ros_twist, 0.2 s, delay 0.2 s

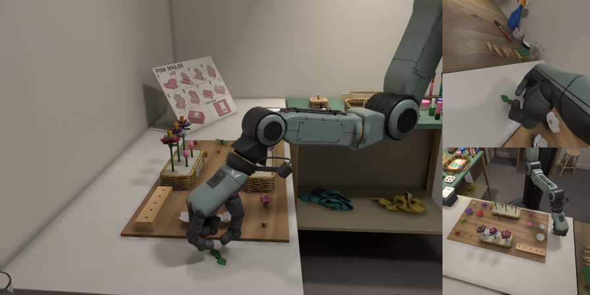R 296 595 805, 0 0 -100, 35 94 0, 4, tips 22 40 129, 24 73 131, 8 52 89, -13 48 79. Base. Camera -197 1060 1261, 67 -66 -34, -72 -70 -4

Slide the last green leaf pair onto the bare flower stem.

twist: {linear: {x: 0.005, y: 0.001, z: -0.063}, angular: {x: 0.00, y: 0.00, z: -0.05}}
gripper: {position: 0.003}
thumb: {thumb_x: 0.000, thumb_y: 0.000, thumb_z: 0.000}
index: {index_x: 0.000, index_y: 0.000, index_z: 0.000}
middle: {middle_x: 0.000, middle_y: 0.000, middle_z: 0.000}
ring: {ring_x: 0.000, ring_y: 0.000, ring_z: 0.000}
cmd_vel: {linear: {x: 0.000, y: 0.000}, angular: {z: 0.00}}
